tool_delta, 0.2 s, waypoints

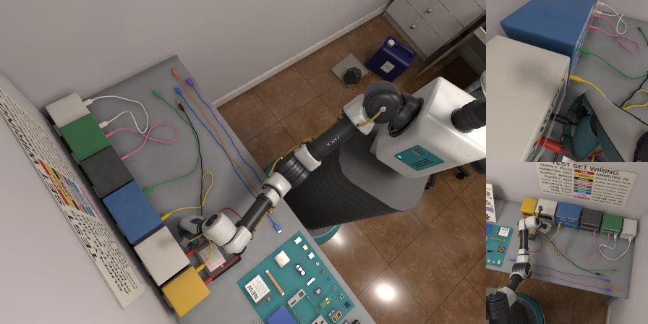R 5 1086 50, -13 84 -52, -54 38 75, 1, tips 16 35 105, 18 58 108, 6 45 63, -10 43 56, -22 41 51. Base. Camera 1118, 18 94 30, 98 -18 0

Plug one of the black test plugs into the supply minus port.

R508498500501501499499t504516490i504483489m500500500r499501500l500500500 B500500500
